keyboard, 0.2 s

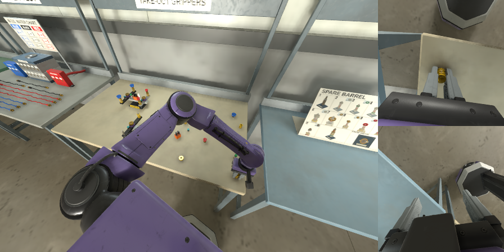R 525 447 -72, 0 100 0, -75 0 -66, 94. L 247 652 241, 0 100 0, -95 0 32, 18. Base. Head 34 48. Camera 669, 0 75 66, 100 0 0

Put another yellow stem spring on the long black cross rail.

L> a3 r11 w1 x18
